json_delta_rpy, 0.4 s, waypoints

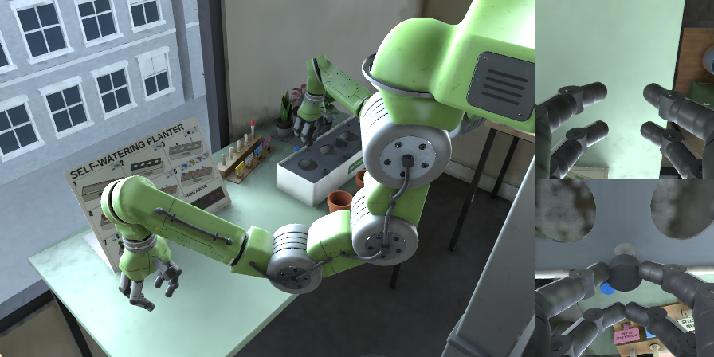R 627 -306 943, 14 0 -99, 1 100 0, 21, tips 18 -18 146, 18 19 146, -18 6 143, -18 -6 143. L 431 446 998, 0 0 -100, 1 100 0, 28, tips 18 22 146, 18 -22 146, -18 -22 146, -18 22 147. Base. Camera -134 711 1744, 54 -58 -61, -74 -68 0

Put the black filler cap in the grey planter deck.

{"right": {"position": {"x": -0.9, "y": 0.6, "z": -10.1}, "rotation": {"roll": 0.0, "pitch": 0.2, "yaw": 0.0}, "grip": 0.05, "thumb": {"thumb_x": 0.0, "thumb_y": 12.2, "thumb_z": -4.9}, "index": {"index_x": 0.0, "index_y": -18.0, "index_z": -7.0}, "middle": {"middle_x": 0.0, "middle_y": -5.2, "middle_z": -2.3}, "ring": {"ring_x": 0.0, "ring_y": 4.2, "ring_z": -2.0}}, "left": {"position": {"x": 0.1, "y": -0.2, "z": 0.1}, "rotation": {"roll": 0.1, "pitch": 0.0, "yaw": 0.0}, "index": {"index_x": 0.0, "index_y": 0.2, "index_z": -0.1}, "middle": {"middle_x": 0.0, "middle_y": -0.1, "middle_z": 0.1}, "ring": {"ring_x": 0.0, "ring_y": -0.5, "ring_z": -0.4}}, "base": {"forward": 0.0, "left": 0.1, "turn_left": 0.0}}
